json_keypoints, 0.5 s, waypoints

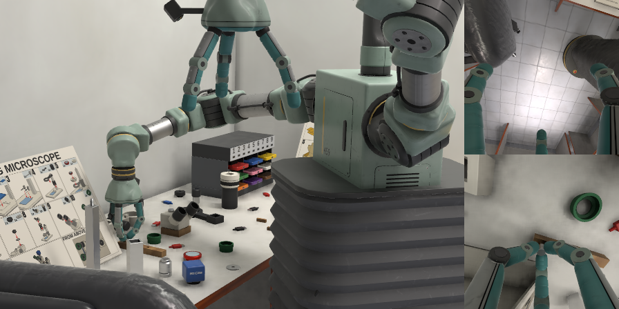R 500 -429 37, 0 0 -100, -57 82 0, 8, tips 0 -13 146, 10 6 146, -10 6 146. L 426 420 506, -1 0 -100, 0 -100 0, 142, tips 0 82 147, 71 -41 147, -71 -41 147. Base. Camera 672 1397 638, -24 -95 -21, -97 24 2
{"right": {"points": [500.3, -428.7, 156.9, 508.1, -440.3, 36.9, 492.1, -417.3, 36.9], "thumb": [0.0, -12.8, 146.3], "index": [10.4, 6.1, 146.5], "middle": [-9.6, 5.6, 146.5]}, "left": {"points": [427.4, 419.1, 625.8, 426.1, 338.5, 505.6, 426.1, 500.6, 506.1], "thumb": [0.0, 82.0, 146.6], "index": [71.1, -41.1, 146.5], "middle": [-71.1, -41.0, 146.5]}, "base": [0.0, 0.0, 0.000]}

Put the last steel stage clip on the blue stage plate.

{"right": {"points": [499.8, -428.4, 172.9, 505.9, -437.0, 53.0, 494.3, -420.7, 52.9], "thumb": [0.0, -6.4, 143.2], "index": [1.5, 0.2, 141.4], "middle": [-2.1, 1.0, 141.8]}, "left": {"points": [426.2, 420.3, 625.7, 426.0, 339.2, 505.7, 426.0, 501.3, 505.7]}, "base": [0.0, 0.2, 0.001]}
